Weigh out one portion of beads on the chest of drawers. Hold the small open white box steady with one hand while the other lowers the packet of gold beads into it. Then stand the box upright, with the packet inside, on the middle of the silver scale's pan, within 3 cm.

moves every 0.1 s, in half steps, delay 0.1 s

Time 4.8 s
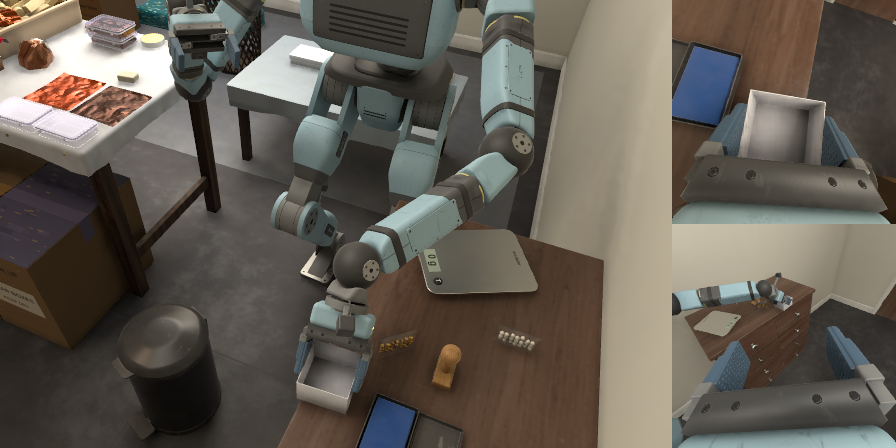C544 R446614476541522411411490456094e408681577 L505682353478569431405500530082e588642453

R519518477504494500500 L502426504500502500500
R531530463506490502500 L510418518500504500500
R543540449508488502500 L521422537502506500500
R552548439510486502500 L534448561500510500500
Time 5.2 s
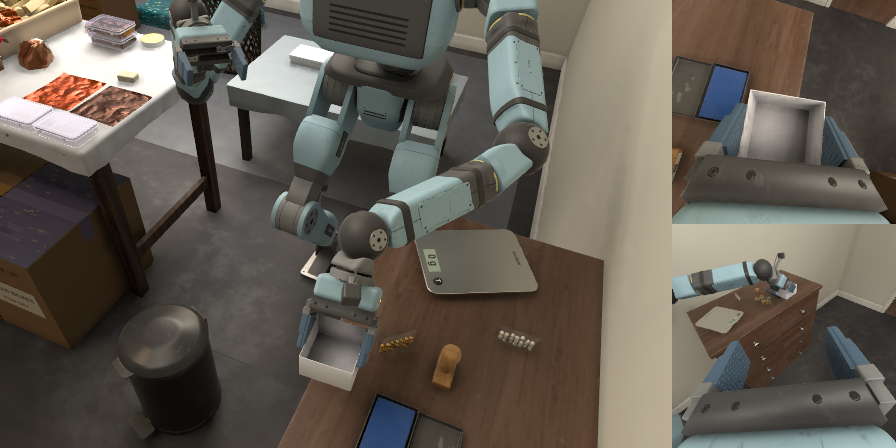C544 R451619470545526415413491451094e410682574 L507666356477569432405500532082e594638450

R558554432512484504500 L542480583500512500500
R562558430512482504500 L548504593502514500500
R562556432512482504500e533496445 L548510593502516500500
R560556432512484506500e535494445 L547512595500516500500
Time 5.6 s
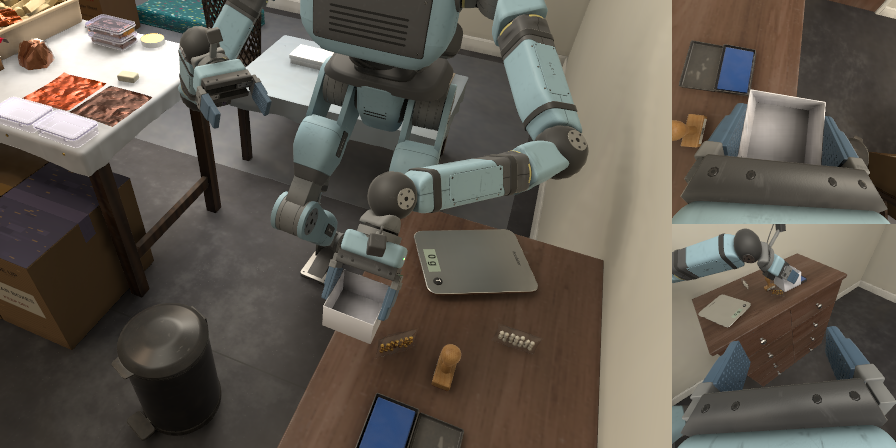C544 R464632455555534424420494440094e415681564 L516661374471570435409500541082e614640452

R562556432512484506500e533490445 L547516595500514500500
R564556434512484506500e532488443 L544532589502514500500
R564556434512484506500e534486443 L538550577502512500500
R564556434510484506500e538482443 L525568551502508500500
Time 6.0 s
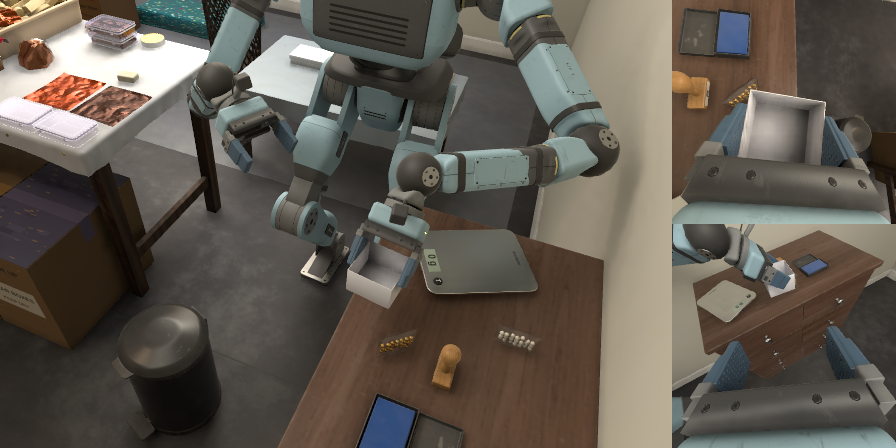C544 R479644440562543435429497430094e423679551 L526666394464569438414500551082e633643459

R562554436510484506500e540480443 L513574526
R558552440510486506500 L504564510500502500500
R553544449508488506500 L502546504
R539532463506490506500 L500530502
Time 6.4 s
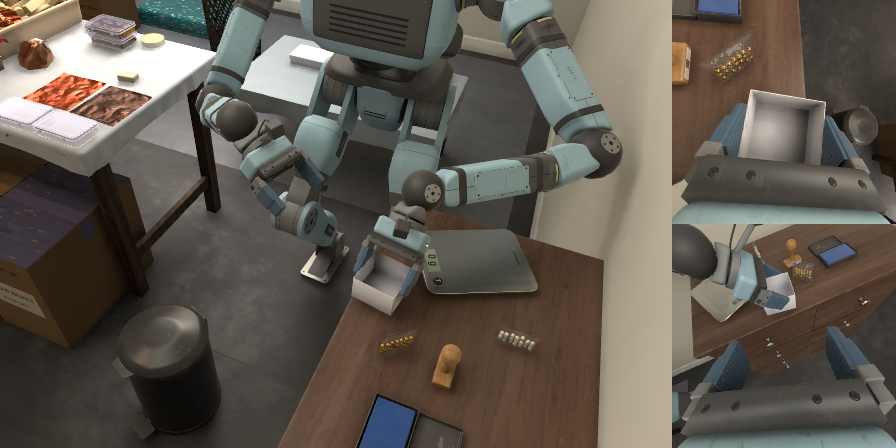C544 R493656426567550446438499422094e431675539 L528680399462570439415500553082e639649465

R523520475504494504500 L500520502
R510512488 L500512500
hold
R500498502
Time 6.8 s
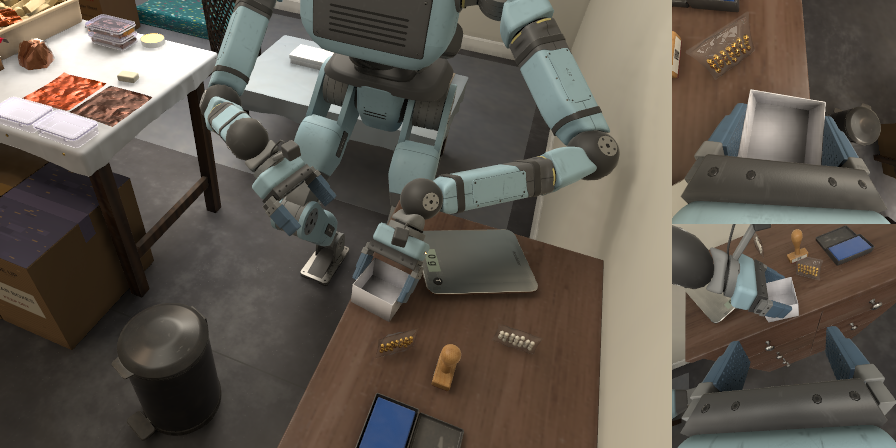C544 R497660422568553450441500419094e435672533 L528684399462569439415500553082e639651466

hold
R500500500
Le494522512
Le487548528
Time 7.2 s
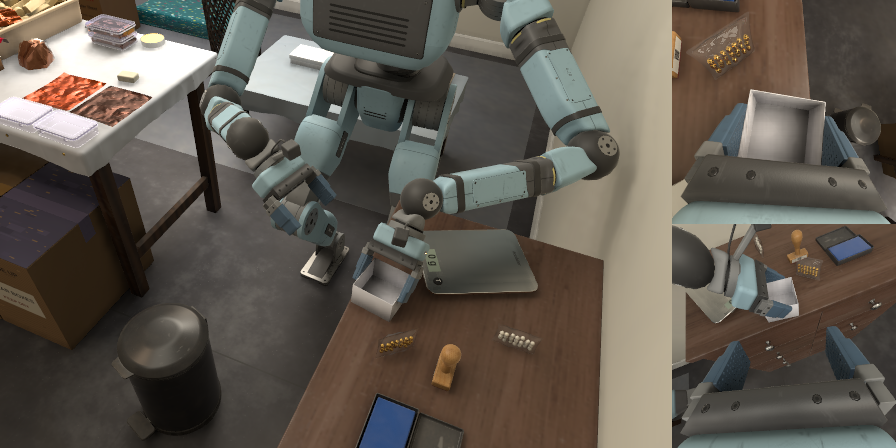C544 R497660422568553450441500419094e435672533 L528684399462569439415500553082e639651466

Le479562537
L498500500e475562539
L498500500e471562541
Le467560543
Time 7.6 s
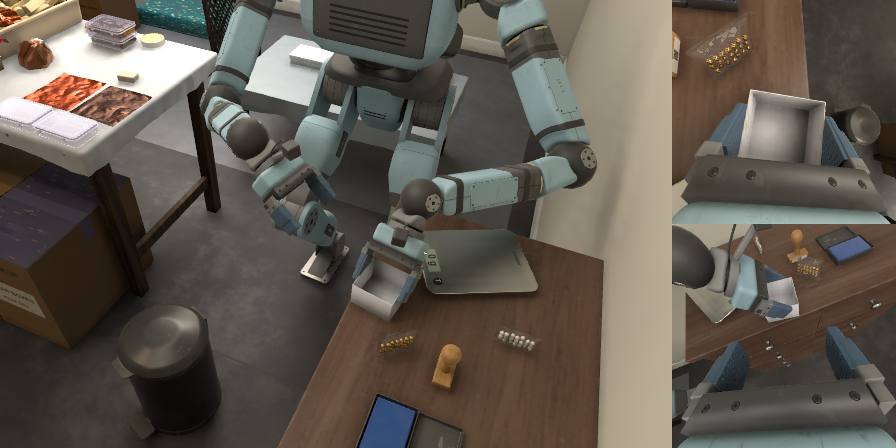C544 R497660422568553450441500419094e435672533 L528684399462570439415500553082e635662473

Le461560545
L500500500e469544535
Le484520516
hold
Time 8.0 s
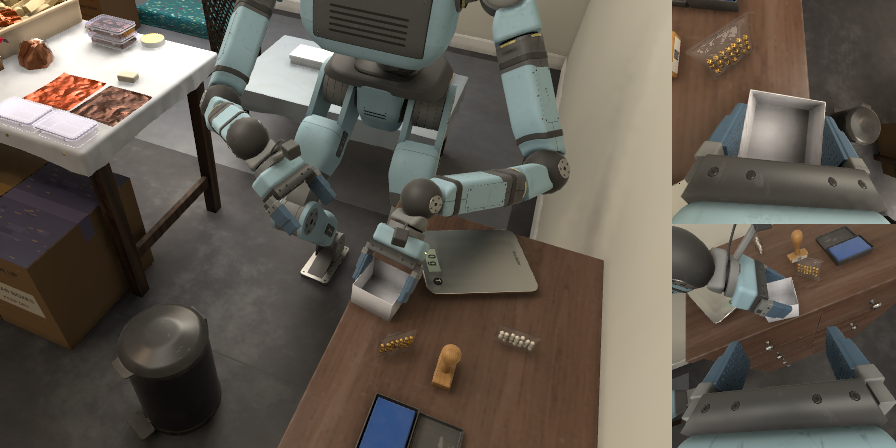C544 R497660422568553450441500419094e436672533 L528684399462570439415500553082e627674482

L500500500
hold
L500500500500500500512
hold
hold
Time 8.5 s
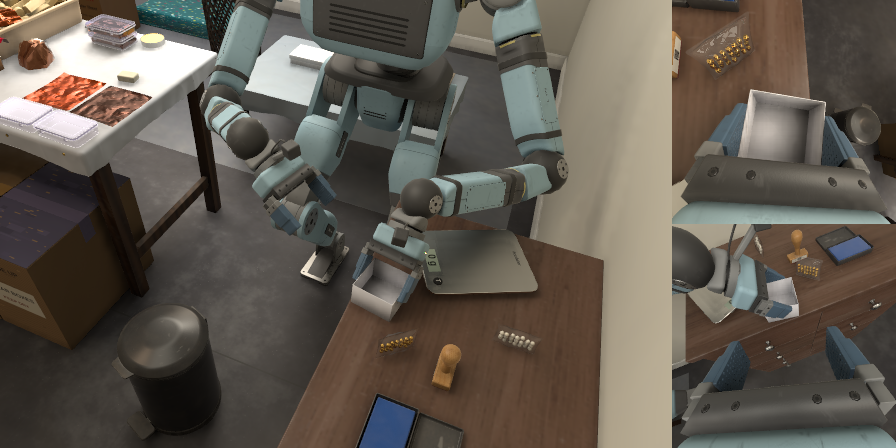C544 R497660422568553450441500419094e436672533 L528684399462570439415500553086e627675482

hold
hold
L500490500
L500474500
R508500494500498500500 L500450500
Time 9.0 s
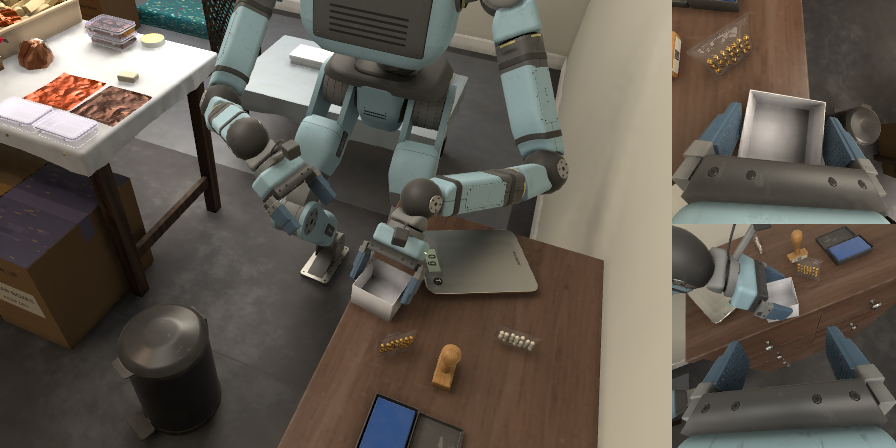C544 R497660422568553450441500419094e435672533 L528683399462570439415500553094e627675482

R522502487 L502428498
R539506477500498500500 L513426478498508502500
R557512464500496500500e547486469 L533436449494518504497
R573516454500496500500e561480460 L546456427492524506500
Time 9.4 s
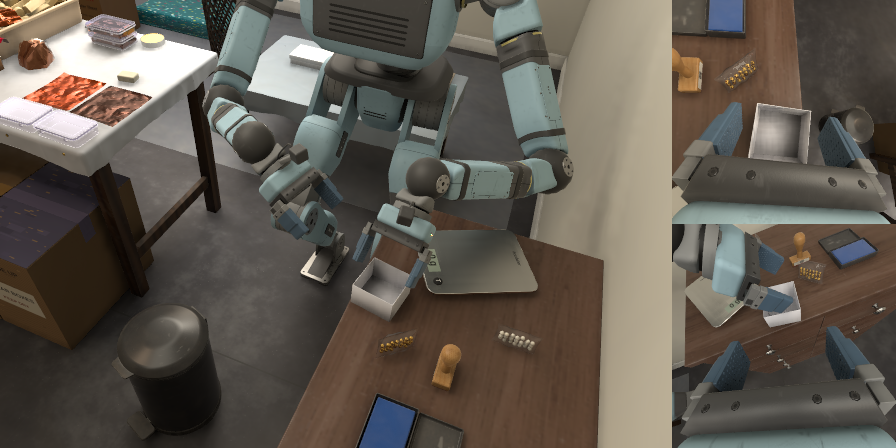C544 R502660419569553451442500419094e439670530 L530669397460569440417500555094e627670477

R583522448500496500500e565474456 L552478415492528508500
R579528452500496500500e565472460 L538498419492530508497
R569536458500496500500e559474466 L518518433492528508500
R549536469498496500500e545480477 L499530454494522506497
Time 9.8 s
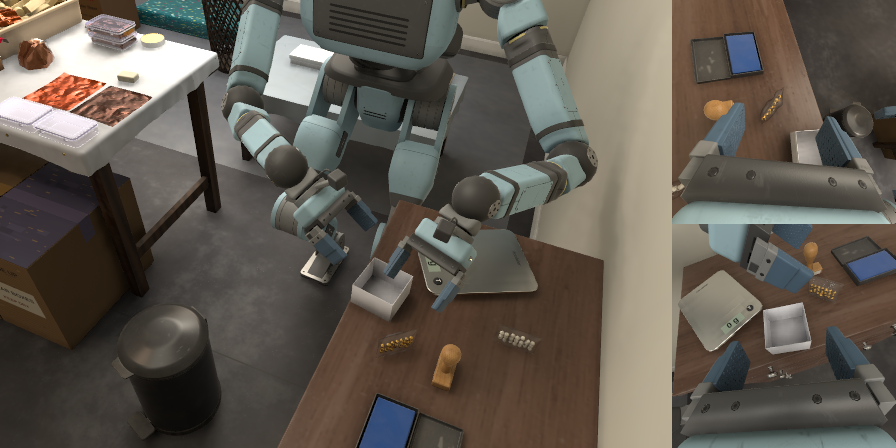C544 R519665409571553453445500416094e453665522 L539664380444563446430500571088e635661472

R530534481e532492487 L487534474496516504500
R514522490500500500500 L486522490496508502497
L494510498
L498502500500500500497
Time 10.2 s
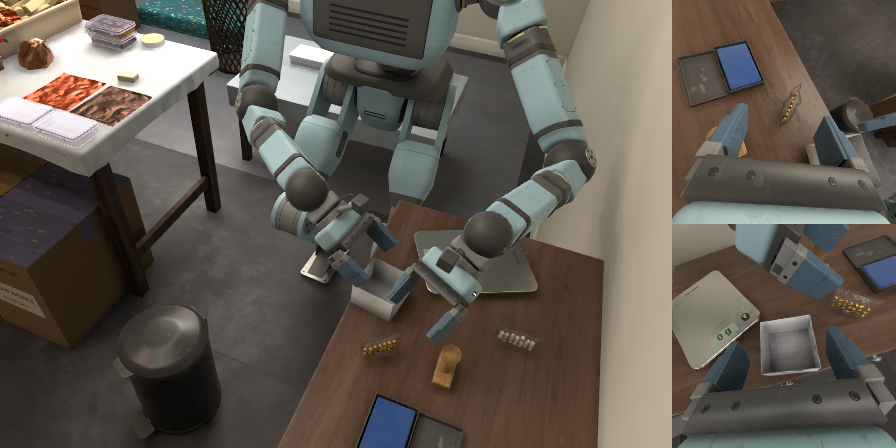C544 R527672404572553455447500415094e461662518 L538670373436559451439500580082e632661470

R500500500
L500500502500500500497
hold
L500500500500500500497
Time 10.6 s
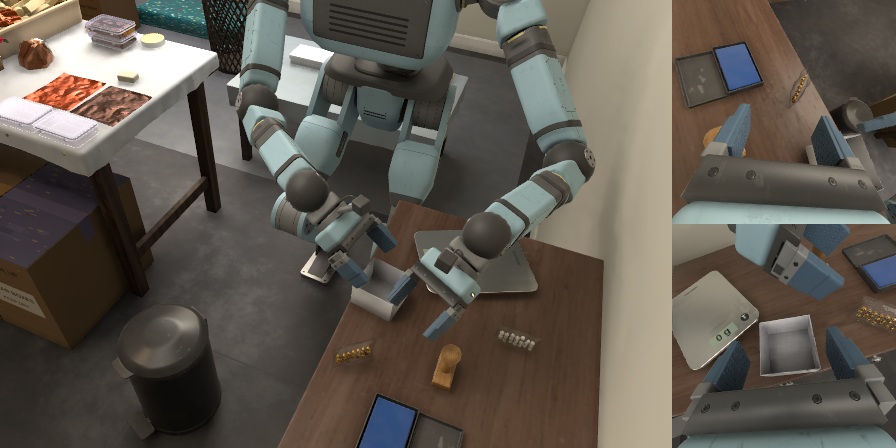C544 R527672404572553455447500415094e461662518 L538670373436559451440500580076e632661470

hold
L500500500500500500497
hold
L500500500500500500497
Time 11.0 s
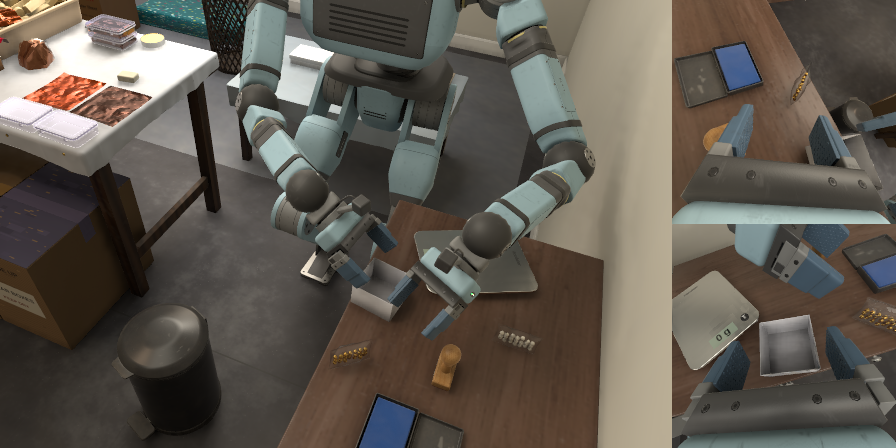C544 R527672404572553455447500415094e461662518 L538670373436559451440500580070e632661470

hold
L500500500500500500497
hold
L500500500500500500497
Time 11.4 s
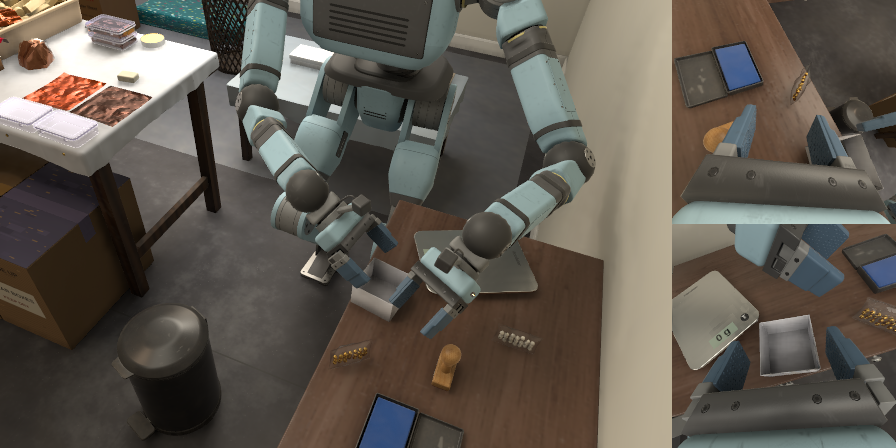C544 R527672404572553455447500415094e461662518 L538670373436559451440500580064e632661470

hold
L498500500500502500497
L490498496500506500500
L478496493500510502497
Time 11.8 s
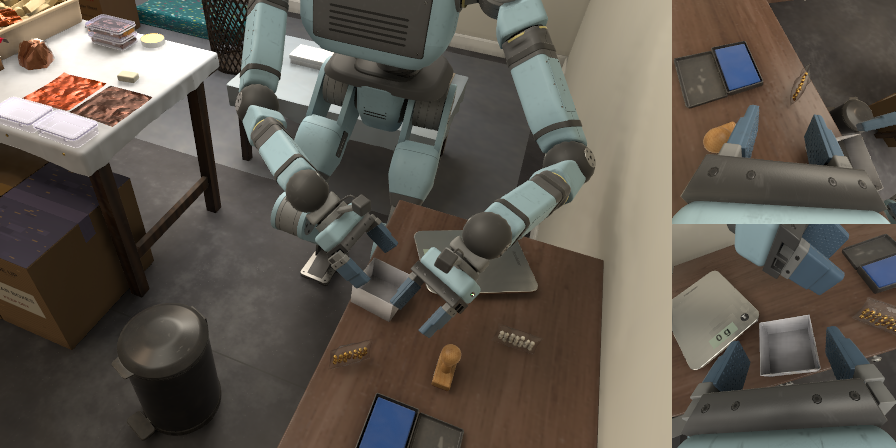C544 R527672404572553455447500415094e461662518 L538670373435559451440500580058e632661470

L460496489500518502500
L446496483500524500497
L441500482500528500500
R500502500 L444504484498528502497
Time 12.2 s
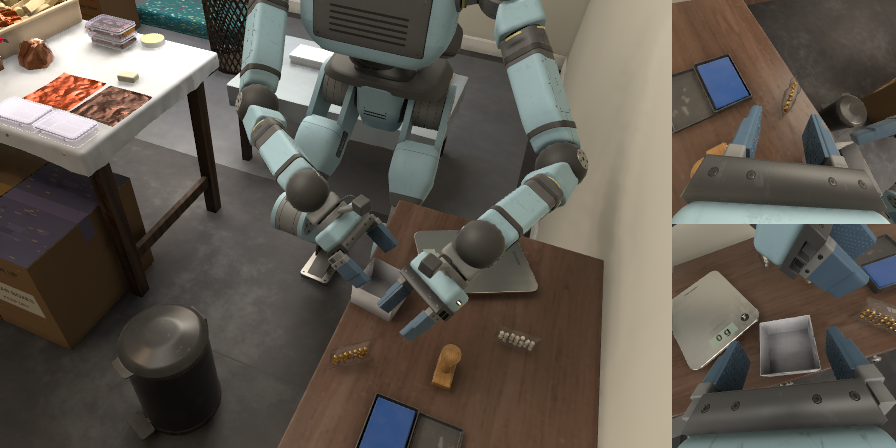C544 R527672404572553455447500415094e461662518 L529669371429558460451500587052e624659466

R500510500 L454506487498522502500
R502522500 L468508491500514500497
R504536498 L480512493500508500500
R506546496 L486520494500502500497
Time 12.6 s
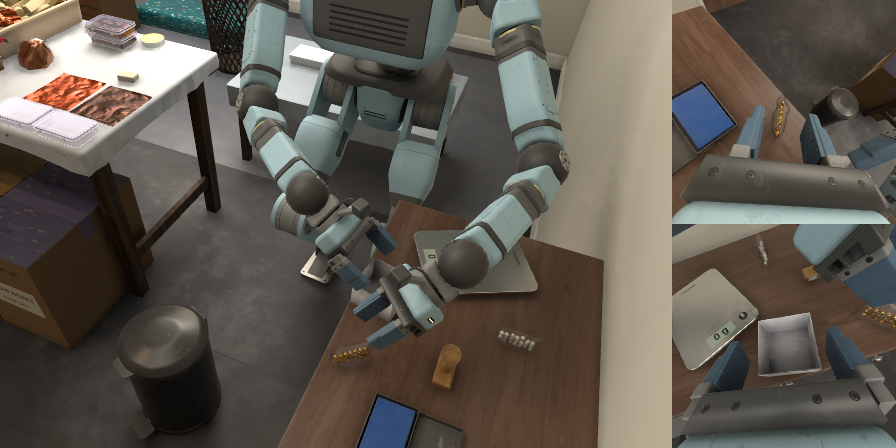C544 R527674404572553455447500415094e461663518 L519670368423557473466500594046e613656461

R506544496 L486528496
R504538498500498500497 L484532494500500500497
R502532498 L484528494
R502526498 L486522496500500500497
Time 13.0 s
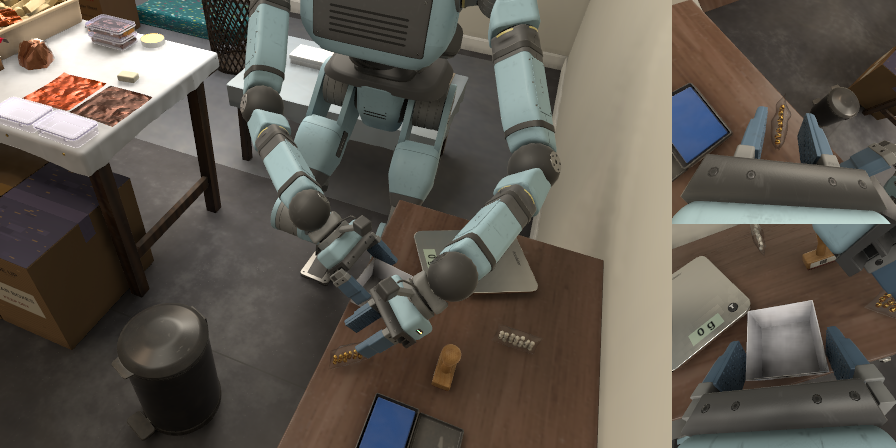C544 R529684403572553455447500415094e464663519 L516676366422557474468500595040e608657461

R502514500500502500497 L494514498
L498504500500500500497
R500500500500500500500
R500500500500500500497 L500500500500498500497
